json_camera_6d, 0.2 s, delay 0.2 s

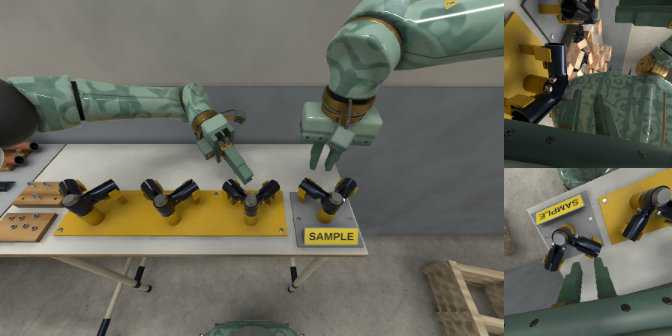R 139 -10 386, 1 65 76, -99 -9 9, 20. L -13 15 391, 59 77 -22, 10 -34 -94, 20. Base. Head 0 50. Camera 451, 0 -64 -77
{"right": {"position": [0.139, -0.010, 0.386], "rotation": [-0.129, 0.758, -0.640, -0.992, -0.092, 0.090], "gripper": 0.020}, "left": {"position": [-0.013, 0.015, 0.391], "rotation": [0.798, -0.535, 0.278, 0.099, -0.339, -0.935], "gripper": 0.020}, "base": [0.000, 0.000, 0.000], "head": [0.001, 0.872]}

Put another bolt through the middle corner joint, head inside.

{"right": {"position": [0.139, -0.010, 0.387], "rotation": [-0.128, 0.757, -0.640, -0.992, -0.092, 0.090], "gripper": 0.020}, "left": {"position": [-0.050, -0.005, 0.398], "rotation": [0.932, -0.281, -0.230, -0.230, 0.033, -0.973], "gripper": 0.020}, "base": [0.000, 0.000, 0.000], "head": [0.002, 0.872]}
